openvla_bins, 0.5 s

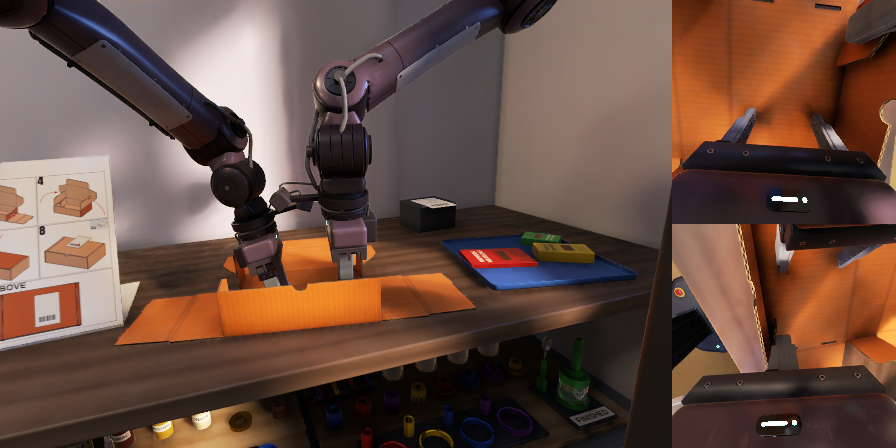R 15 93 564, 3 91 42, -11 -41 90, 0. L -90 126 623, 29 92 27, 11 25 -96, 80. Base. Camera 293, -5 -97 -26

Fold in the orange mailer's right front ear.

124 135 118 128 128 128 0 129 128 128 128 128 128 186 128 128 128
